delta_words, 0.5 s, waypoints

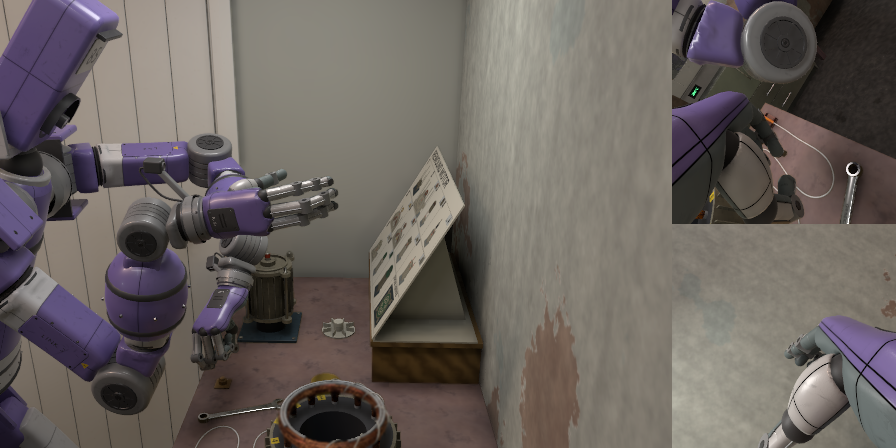R -49 258 861, 79 -17 59, 58 -10 -81, 96, tips 15 -12 123, 21 106 124, 4 106 125, -13 107 122. L -206 633 984, 14 98 -17, 48 8 87, 12, tips 18 -28 107, 17 -66 108, 7 -43 74, -10 -41 66. Base. Camera 747, 0 35 94, 100 0 0

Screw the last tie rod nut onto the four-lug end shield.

R right 0 tipaway 0t500500500 L left 3 down 35 near 108 tipnear 4 ccw 5 tipright 2 close 1t500500500i500500500m500500500r500500500 B500500500
